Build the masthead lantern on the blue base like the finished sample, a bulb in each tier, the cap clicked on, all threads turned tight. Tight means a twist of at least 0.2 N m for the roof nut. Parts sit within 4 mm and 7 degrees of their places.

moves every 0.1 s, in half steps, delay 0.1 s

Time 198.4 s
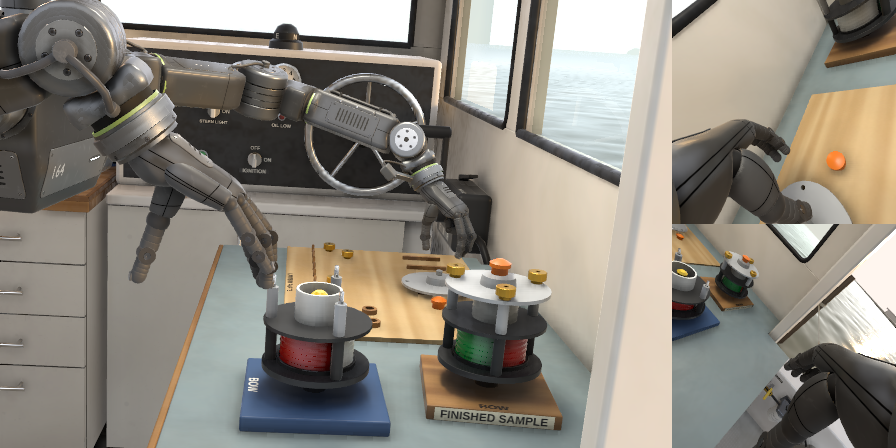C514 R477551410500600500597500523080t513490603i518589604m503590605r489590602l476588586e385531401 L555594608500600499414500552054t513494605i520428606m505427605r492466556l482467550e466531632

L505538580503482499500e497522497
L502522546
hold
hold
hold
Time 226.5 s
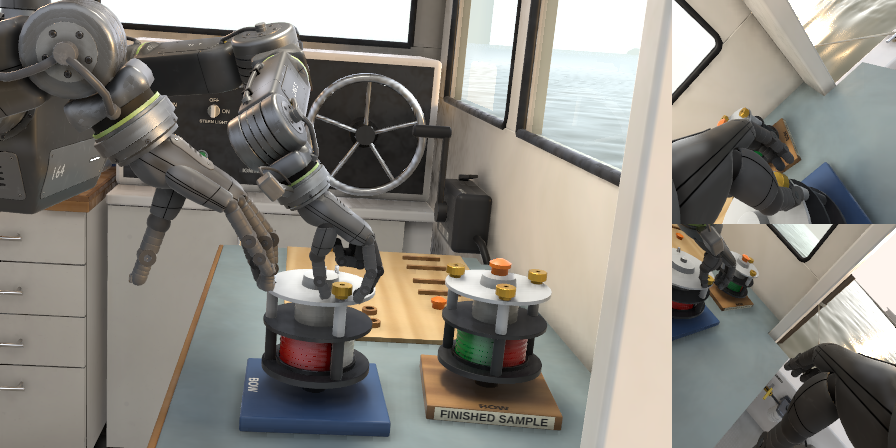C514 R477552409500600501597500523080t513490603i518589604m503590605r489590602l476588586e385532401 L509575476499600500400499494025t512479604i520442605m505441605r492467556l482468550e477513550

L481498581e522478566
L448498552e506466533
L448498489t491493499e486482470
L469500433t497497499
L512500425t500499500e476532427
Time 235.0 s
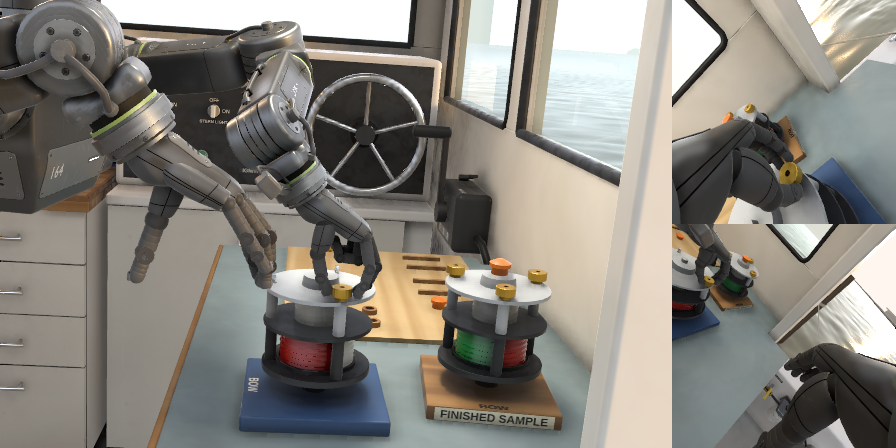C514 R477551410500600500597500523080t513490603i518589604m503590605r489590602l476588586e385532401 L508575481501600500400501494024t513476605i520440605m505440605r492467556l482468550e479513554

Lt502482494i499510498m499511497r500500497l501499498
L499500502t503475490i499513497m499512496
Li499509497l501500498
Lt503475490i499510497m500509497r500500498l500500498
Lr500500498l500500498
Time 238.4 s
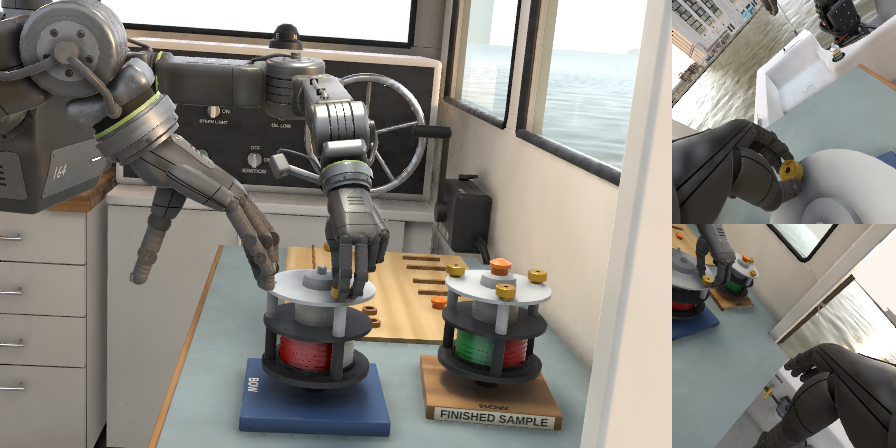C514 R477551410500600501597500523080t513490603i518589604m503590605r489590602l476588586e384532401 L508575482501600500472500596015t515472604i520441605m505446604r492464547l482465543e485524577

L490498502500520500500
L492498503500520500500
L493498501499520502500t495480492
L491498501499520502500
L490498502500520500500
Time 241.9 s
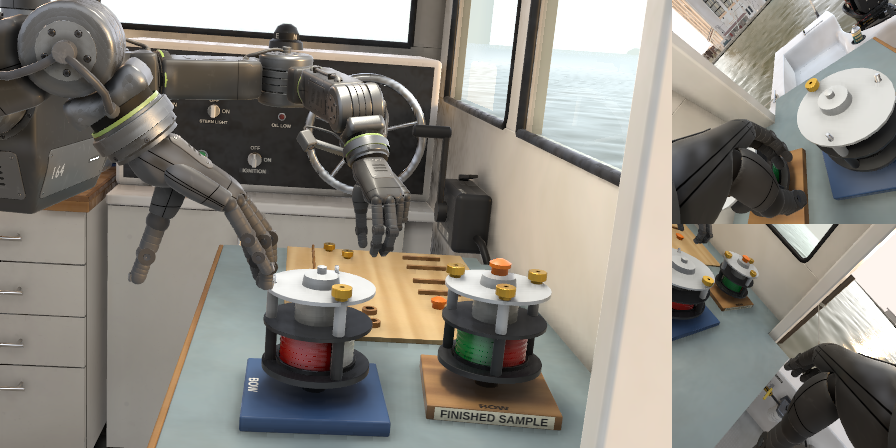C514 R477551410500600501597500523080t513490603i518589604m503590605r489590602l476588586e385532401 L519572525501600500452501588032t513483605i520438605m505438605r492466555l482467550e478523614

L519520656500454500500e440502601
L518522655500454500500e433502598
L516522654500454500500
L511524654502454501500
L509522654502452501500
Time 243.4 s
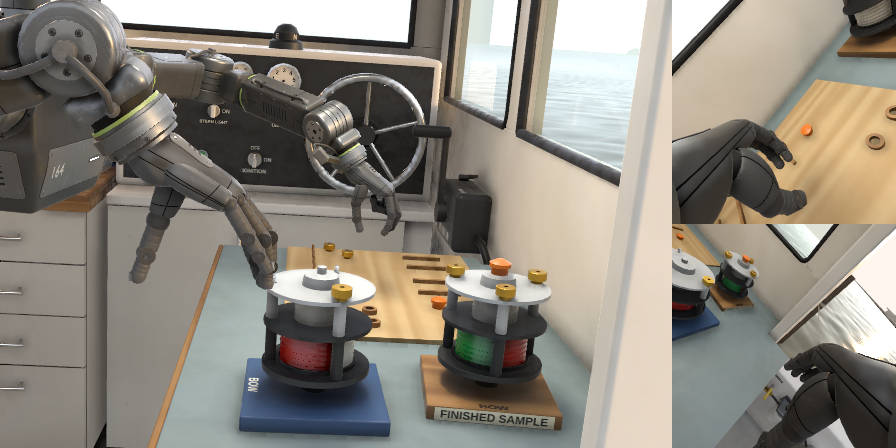C514 R477551410500600501597500523080t513490603i518589604m503590605r489590602l476588586e385532401 L523586609500600499402500518032t513483605i520438605m505438605r492466555l482467550e439527652

L480532652502456501500
L478534651502458501500
L474536650502458501500
L472538649500460500500
L471542646500462500500
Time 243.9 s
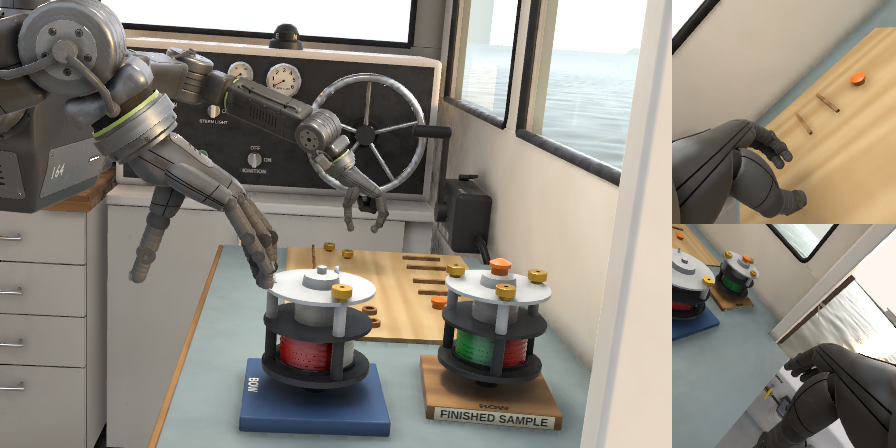C514 R477551410500600500597500523080t513490603i518589604m503590605r489590602l476588586e385532401 L519592637500600499401500490032t513483605i520438605m505438605r492466555l482467550e428527656

L471544642500466500500
L474544619502472501500
L477540592503478499500
L485528557503486499500
hold
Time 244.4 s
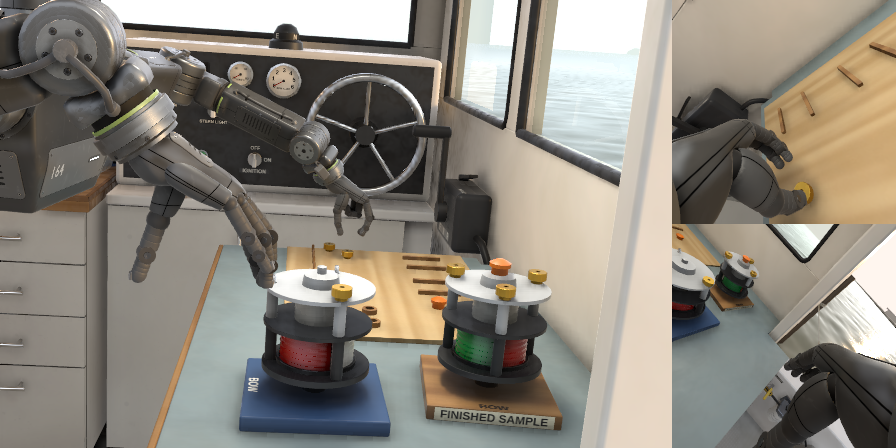C514 R477551410500600500597500523080t513490603i518589604m503590605r489590602l476588586e385532401 L515601660500600499404500471032t513483605i520438605m505438605r492466555l482467550e423528657

L495506511
hold
L497500501
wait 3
L499500497
L498500495
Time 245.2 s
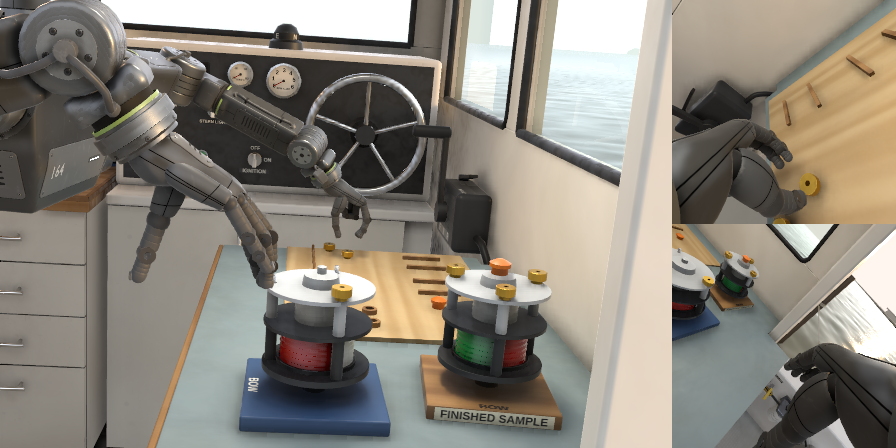C514 R477551410500600500597500523080t513490603i518589604m503590605r489590602l476588586e385532401 L514602663500600500405500468032t513483605i520438605m505438605r492466555l482467550e423528657

hold
hold
L498498499
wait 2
L499514502
L499530502
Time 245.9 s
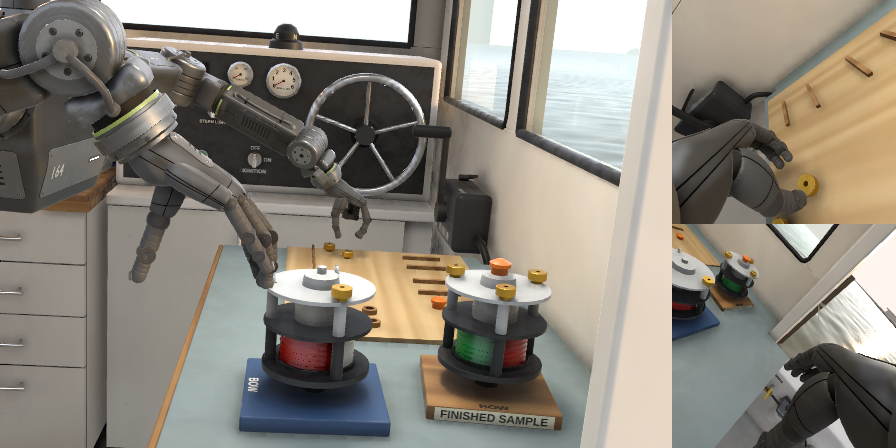C514 R477551410500600500597500523080t513490603i518589604m503590605r489590602l476588586e385532401 L514602662500600500405500468032t513483605i520438605m505438605r492466555l482467550e423528657

L499542502
L499542502t500496500i500502500m500503500
L499538502t500494500i500504500m500505500
L497532501t500494500m500505500
L498522499t500494500i500504500m500505500
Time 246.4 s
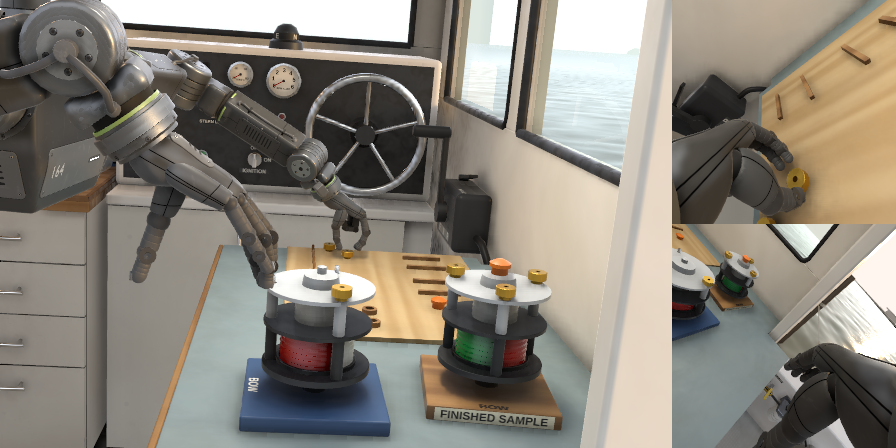C514 R477551410500600500597500523080t513490603i518589604m503590605r489590602l476588586e385532401 L514610662500600500405500468024t513478605i520442605m505442605r492466555l482467550e426530656

Lt500500499i500504500m500505500
L498504499i500504500m500505500
Lt500499499i501500500m500501499
Lt500492499i500500499m500501499
Lt501486497i500502499m500502498r500500498l500500498
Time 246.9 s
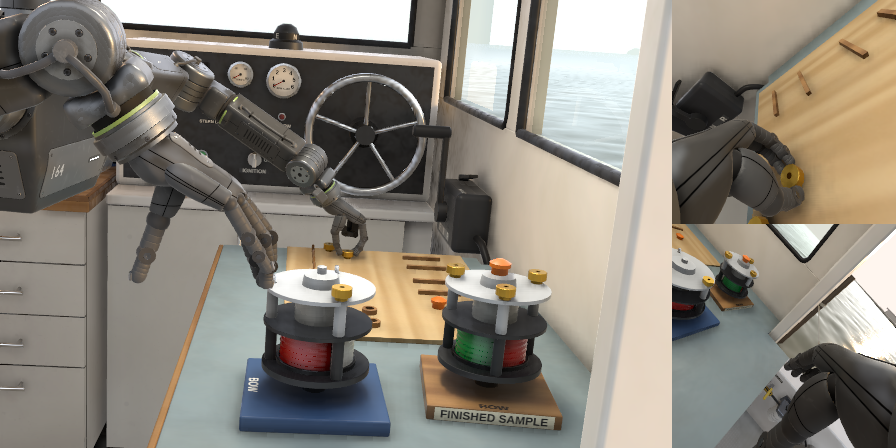C514 R477551410500600500597500523080t513490603i518589604m503590605r489590602l476588586e385532401 L514612662500600500405500468020t513478604i520444605m505445605r492466555l482467550e427530656

Li499504499m500504499
Lm500505498r500500497l501500498
L498496499t500491498i499505499m500506498l501500498
L500476496r500500498
L502450486500502500500r500500498l500500498
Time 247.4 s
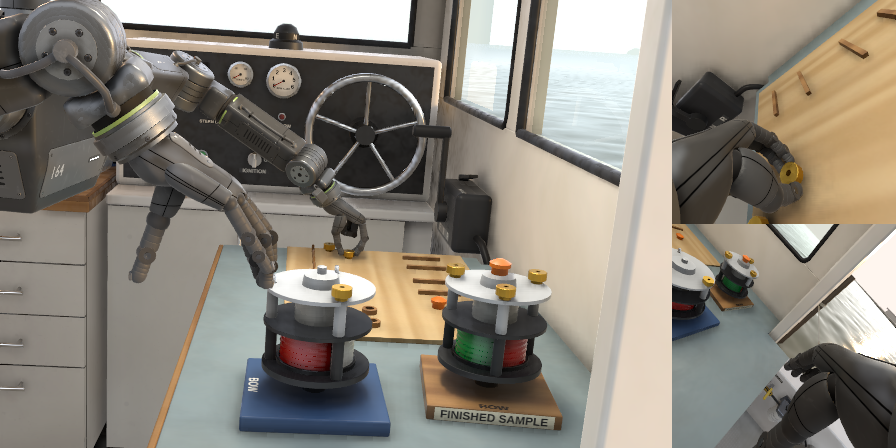C514 R477551410500600500597500523080t513490603i518589604m503590605r489590602l476588586e385532401 L514612662500600500405500468018t513475604i520444605m506445605r492466552l483467547e427530656

L508426460500504500500
L514412430500508500500r500500498l500500498
L522410401500510500500
L525416383500512500500r500500498l500499498
L525424372500512500500
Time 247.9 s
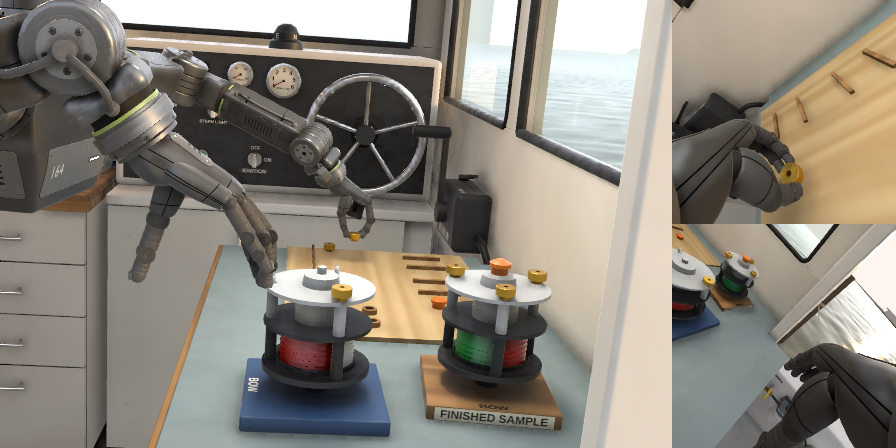C514 R477551410500600500597500523080t513490603i518589604m503590605r489590602l476588586e385532401 L517598652500600500404500472018t513475604i520444605m506445605r492466550l482467545e424528657

L521430366498512499500
Re501500498 L519436361498514499500r500499499l500499499e544492488
L517440360498514499500
L514442358500514500500
L512446358500514500500
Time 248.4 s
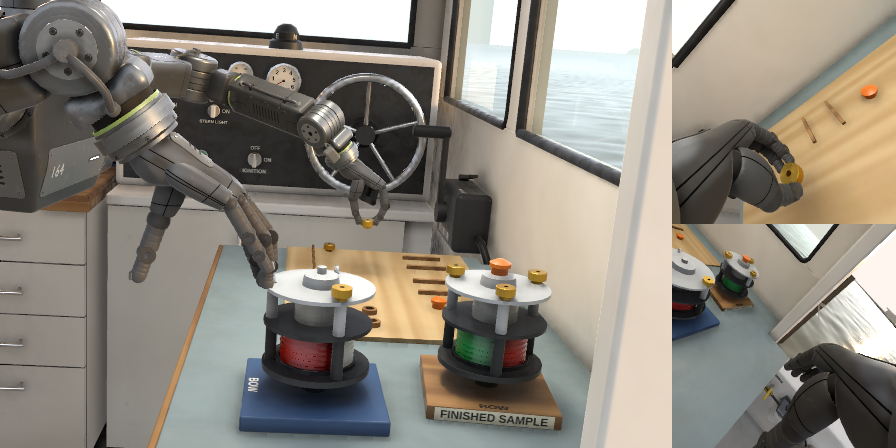C514 R477551410500600500597500523080t513490603i518589604m503590605r489590602l476588586e385532401 L521586627500600500402500480018t513475604i520444605m506445605r492465548l482466543e430527655

L508448356500516500500r499499499l500499500
L506450355500516500500e577488467
L501454353500516500500e581486462
L499456352500516500500e580480453
L495458352498516499500
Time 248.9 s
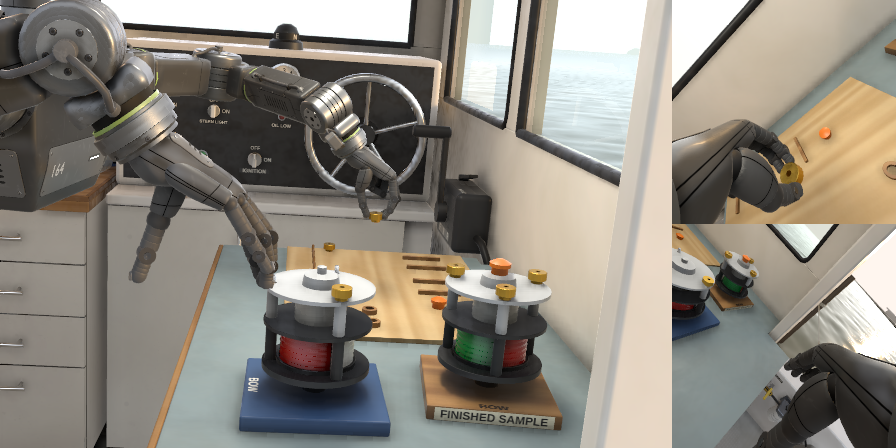C514 R477551410500600500597500523080t513490603i518589604m503590605r489590602l476588586e385532401 L523577599500600500401500490018t513475604i520444605m506445605r491465547l482465543e443525650

L492460354498516499500
L487462354498516499500
L484464352499516502500e585474425
L480466351499516502500e583450416
L476468351500514500500e580428403
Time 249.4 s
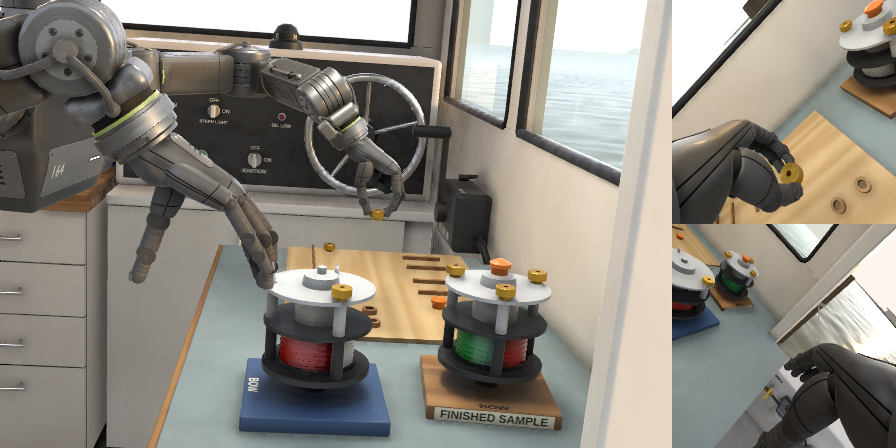C514 R477551410500600500597500523080t513490603i518589604m503590605r489590602l476588586e385532401 L522569568500600500400500501018t513475604i520444605m506445605r491465547l482465543e462520636

L473470352500514500500e570410395
L470472353500514500500e560402387
L467476356500514500500e552410381
L463480356498514499500e545426376
L460486357498514499500e537434370
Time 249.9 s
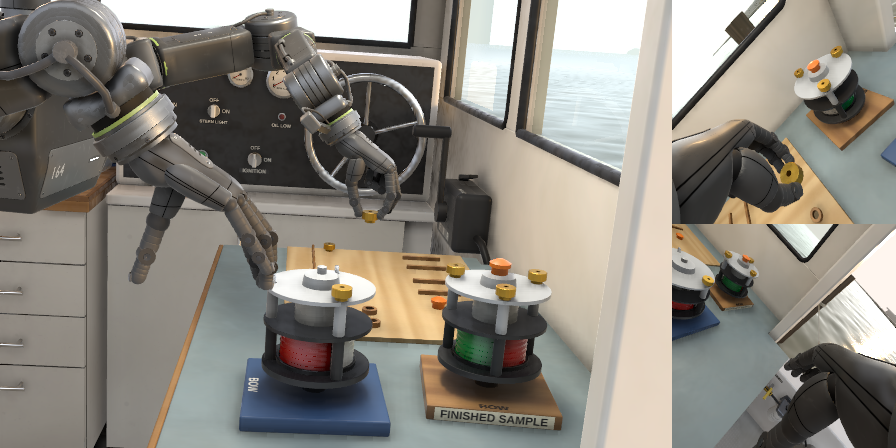C514 R477551410500600500597500523080t513490603i518589604m503590605r489590602l476588586e385532401 L517565543500600500400500509018t513475604i520444605m506445605r491465547l482465543e472507620

L456492356498512499500e531450368
L453504359500512500500e530472367
L454514366500512500500e526496374
L460530392e522512396
L469540424498508499500e517522423
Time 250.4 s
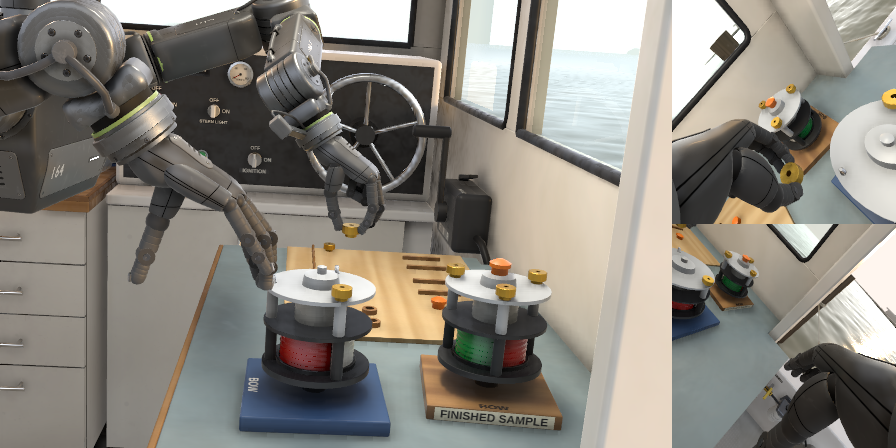C514 R477551410500600500597500523080t513490603i518589604m503590605r489590602l476588586e385532401 L509565516500600501401500517018t513475604i520444605m506445605r491465547l482465543e479498595

L481534457
L488522482
hold
L496502500
hold
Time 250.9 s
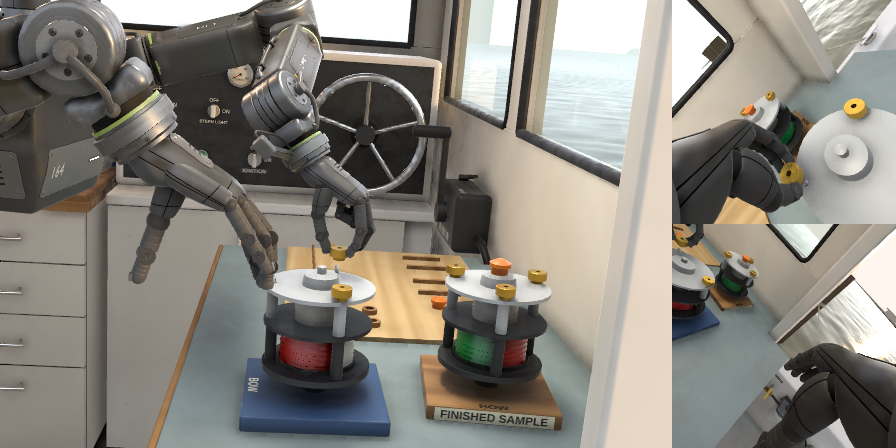C514 R477551410500600500597500523080t513490603i518589604m503590605r489590602l476588586e385532401 L507570508500600500402500520018t513475604i520444605m506445605r491465547l482465543e481501586

hold
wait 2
L498498506
hold
L498498506
hold
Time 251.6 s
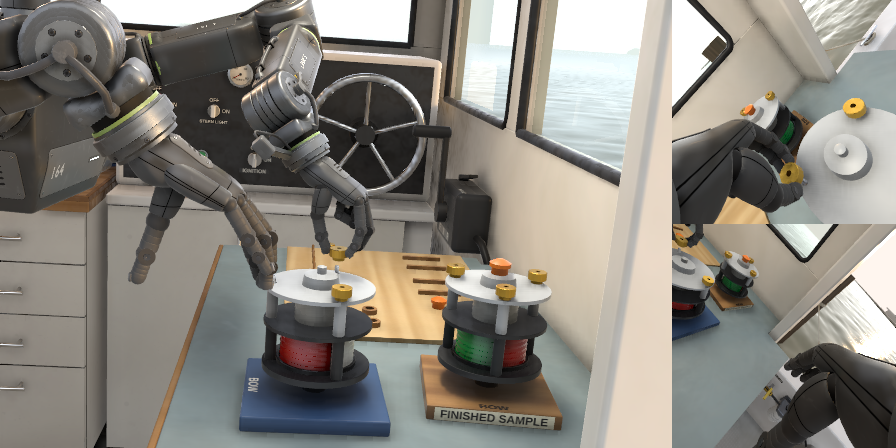C514 R477551410500600501597500523080t513490603i518589604m503590605r489590602l476588586e385532401 L506570509500600500402500520018t513475604i520444605m506445605r491465547l482465543e481501586

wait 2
L499502502
L497504501502502501500
L497508501502516501500
L497510501500530500500
L498510504500544500500
L498506504498550499500
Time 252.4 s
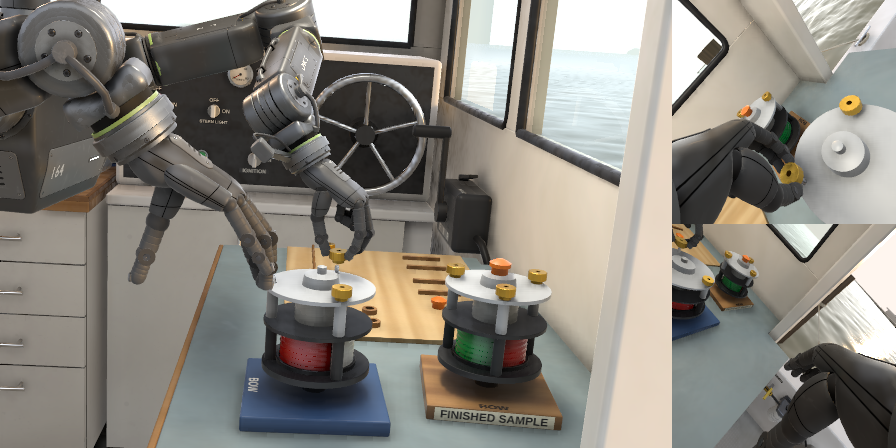C514 R477551410500600501597500523080t513490603i518589604m503590605r489590602l476588586e385532401 L506571508500600501403500525018t513475604i520444605m506445605r491465547l482465543e481502587

L498504504498552499500e497506538
L498502504498554499500
L498502504500554500500
L499502502500554500500
L499502502500552500500
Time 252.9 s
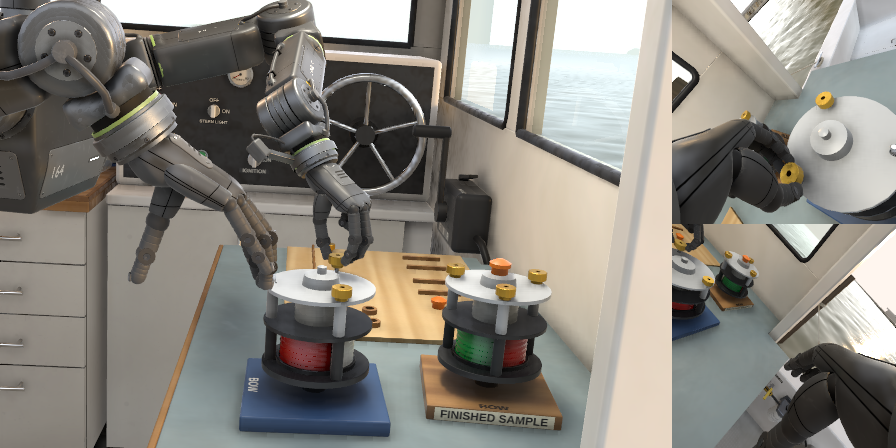C514 R477551410500600501597500523080t513490603i518589604m503590605r489590602l476588586e385532401 L506572509500600500417500556018t513475604i520444605m506445605r491465547l482465543e481503594

L498502504500552500500
L498502504500552500500
L498502504499554502500e498506514
L499502502497554501500
L499502502498554499500
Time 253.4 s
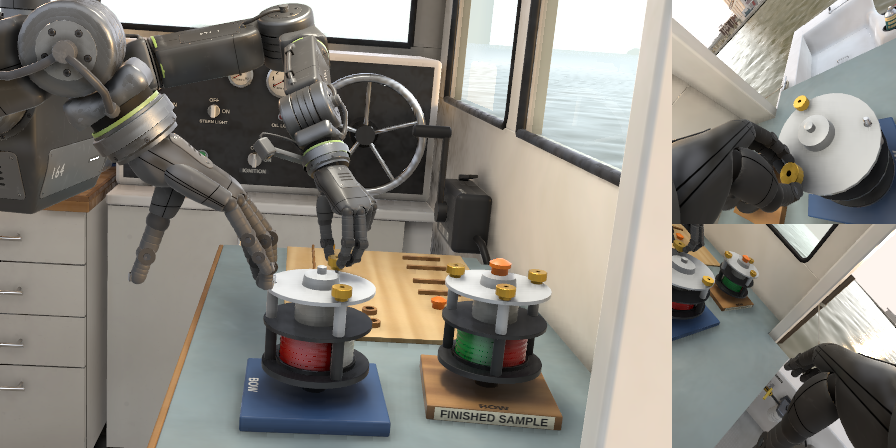C514 R477551410500600501597500523080t513490603i518589604m503590605r489590602l476588586e385532401 L506573509500600501441499581018t513475604i520444605m506445605r491465547l482465543e480505598

L501502503498554499500
L499500502498554499500t499491498i500505499m499504499r500499499
L499500502498554499500t499495498i500503499m499502499r500499500
L497500501498550499500t499495499i500504499
L497500503498538499500r500500501l500501501
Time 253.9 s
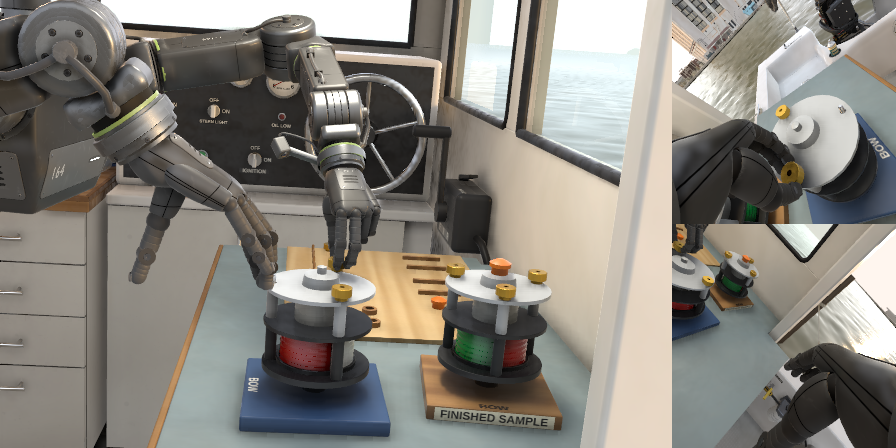C514 R477551410500600501597500523080t513490603i518589604m503590605r489590602l476588586e385532401 L507573509500600500472499596017t513475604i520444605m505446605r491464547l482465543e481510600

hold
hold
hold
L497500503500502500500
hold
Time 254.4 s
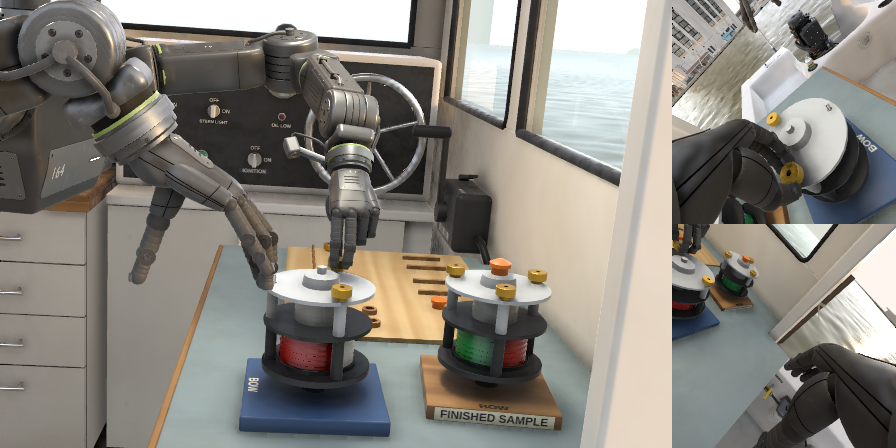C514 R477551410500600501597500523080t513490603i518589604m503590605r489590602l476588586e385532401 L507574509500600500488500599018t512475604i520444605m504446605r491464548l481465544e482515601

hold
Lt501493498i499505499
Lt501494499i499504499
Lt500498500i500501500m500501500
Lt500501500i500499500m500499500
Lt500502500i500499500
Lt500502500i500498500m500498500
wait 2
L497500501i500501500
L498504499501494498500t500502500i500502500r500500501l500500501e500490494
L498504499501464498500t501502500e496458490
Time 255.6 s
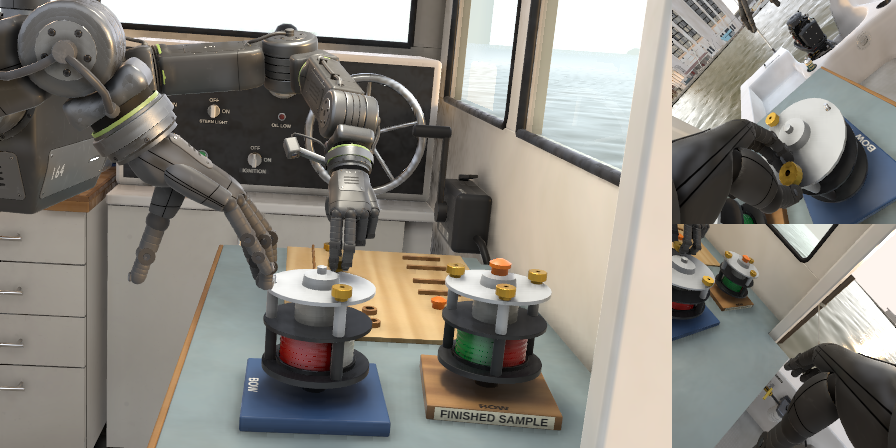C514 R477551410500600501597500523080t513490603i518589604m503590605r489590602l476588586e385532401 L507574509500600500488500599022t512477605i520442605m504443605r491464548l481465544e482515601

L498502499503428499500m501499500r500502503l501502503e492436484
L496500500500394500500i500499500r500501503l501502503e493440475
L494498500498378499500i500499500
L496496479496398498500r500500502l501501502
L499496456494432498500
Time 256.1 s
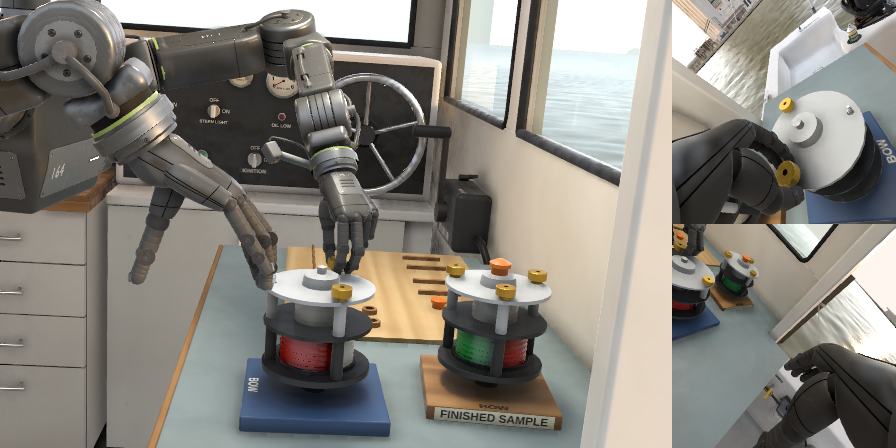C514 R477551410500600501597500523080t513490603i518589604m503590605r489590602l476588586e385532401 L506575509499600502448498585024t513479605i520442605m505442605r491465551l482467547e481507598

L522494474r500500502l500500501
L546496519
L532498559l500499501
L498500577t496492498r500500501
L459500541t492488498r500501501e491494537
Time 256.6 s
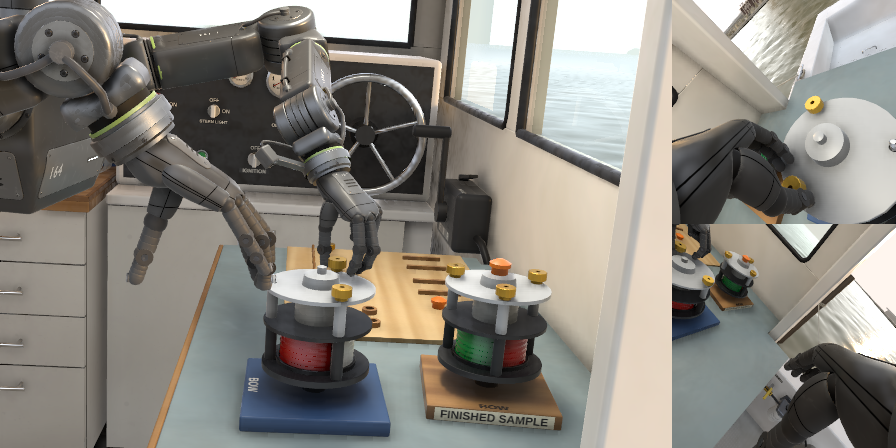C514 R476551410500600501597500523080t513490603i518589604m503590605r489590602l476588586e385532401 L510574507500600500425500566034t520488606i520442605m505442605r492465554l482468549e482506594

L428502485t497494499e501490483
L449498442t500499500l500500501
L488500426502502501500t500501500i500506499r500500501
L533498464i500508499
L565498521i500502500m500503500
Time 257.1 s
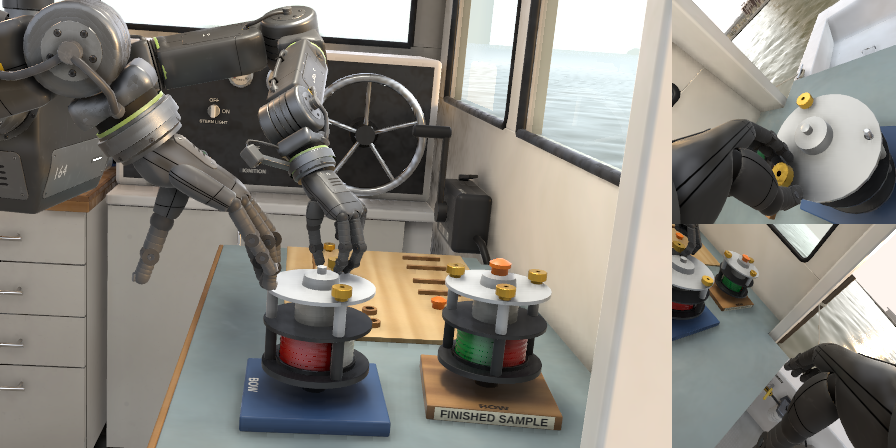C514 R477551410500600501597500523080t513490603i518589604m503590605r489590602l476588586e385532401 L504575506500600500425500566025t512478604i520441605m505439606r492466555l482467550e481506593

L547498565
L505500580t497499500e486498570
L464502545i500499500e491492537
L430502486t495495500e501490483
L449500440t499498500
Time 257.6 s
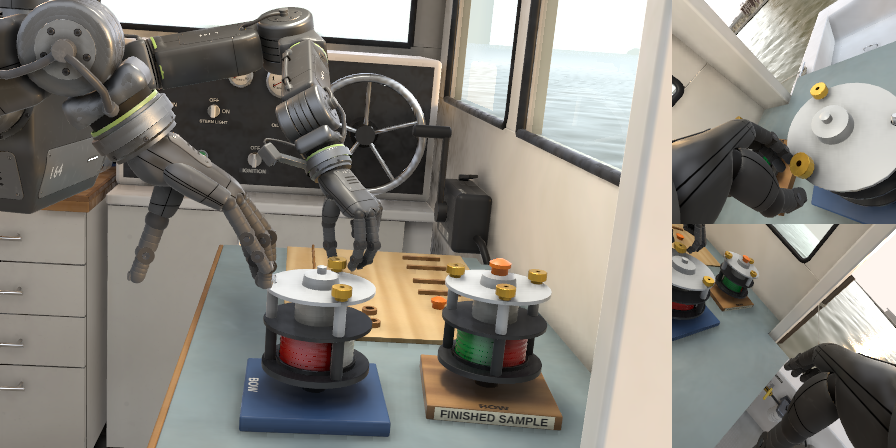C514 R477551410500600500597500523080t513490603i518589604m503590605r489590602l476588586e385532401 L509575513500600500425500566025t513481604i520443605m505442605r492466555l482467550e480506599

L487498423
L531498463t501500500i500508499
L563496520i500502500
L547500565
L505500580t497499500e486496566
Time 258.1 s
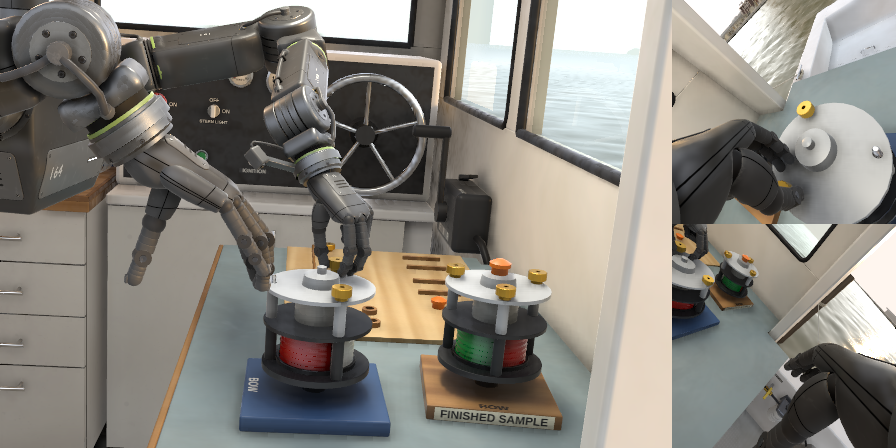C514 R476551409500600501597500523080t513490603i518589604m503590605r489590602l476588586e385532401 L507574504500600501425499567025t515480605i520443605m505442606r492466555l482467550e482507592

L463502543t491495500e491492537
L431502484t494495499e501490483
L449500440t498499500e511496444
L487500423t499500500e514504426
L531498463i500508499e508508464
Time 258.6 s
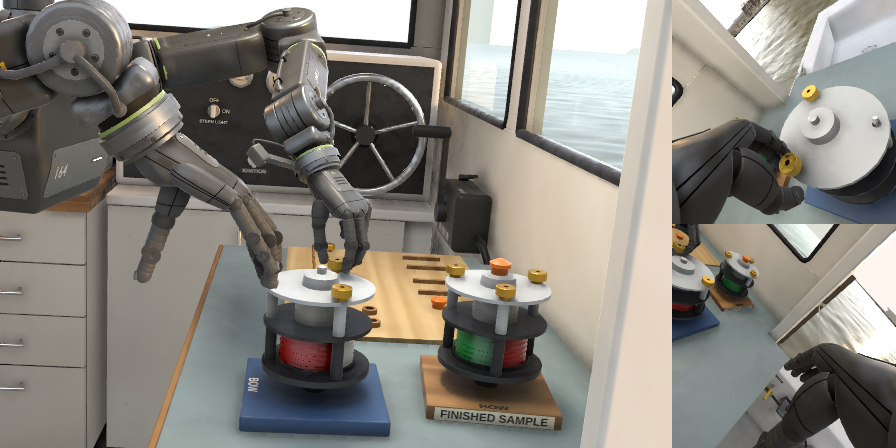C514 R478551411500600500597500523080t513490603i518589604m503590605r489590602l476588586e385532401 L505575510500600500425500566028t512479605i520436606m505439606r492466555l482467550e481506596

L563496520i500502500e500508511
L547498565e492502551
L505500580i500499500
L462502545t492494499
L430502486t495495499
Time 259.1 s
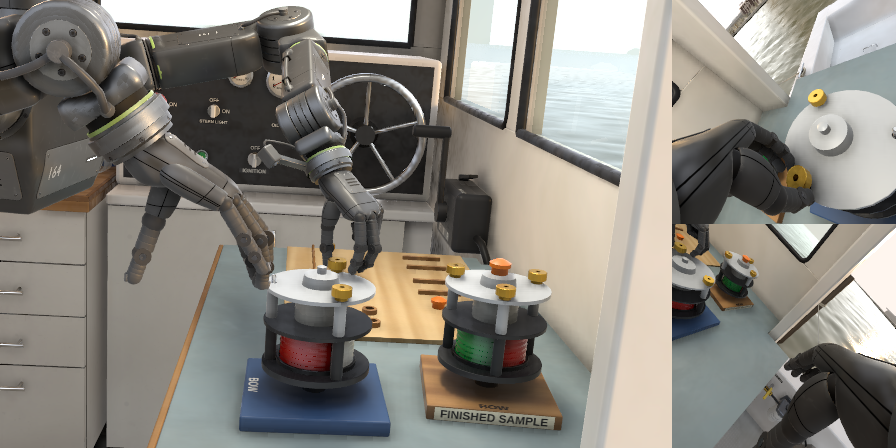C514 R476551410500600501597500523080t513490603i518589604m503590605r489590602l476588586e385532401 L510574510500600500425500566028t516483605i520443606m505442606r492466555l482467550e481506597

L449498440t499498500
L487498423t499500500
L531498461i500508499e508506460
L563498520i500502500e500506511
L547500565e491500553
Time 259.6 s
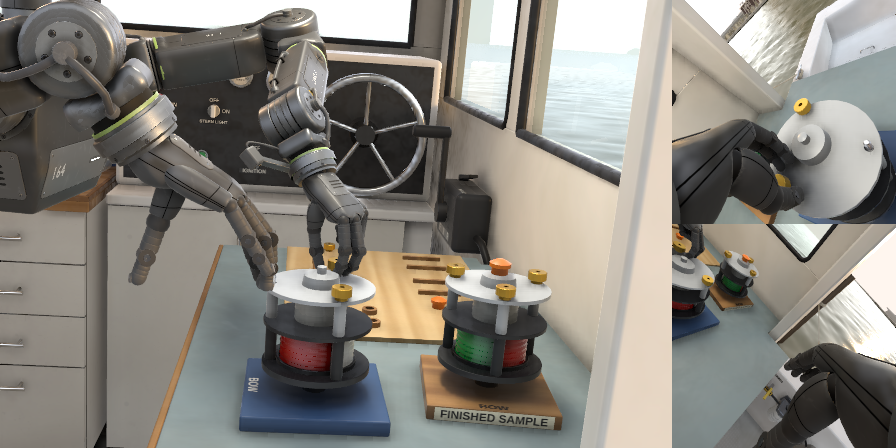C514 R477551409500600501597500523080t513490603i518589604m503590605r489590602l476588586e385532401 L505575504500600501425499566025t512479605i520442605m505442606r492466555l482467550e482507592

L505500580i500499500e486498570
L463500543t490494499e492494536
L431502484t495495499e502494486
L449498440t499498500
L487498423i500506499
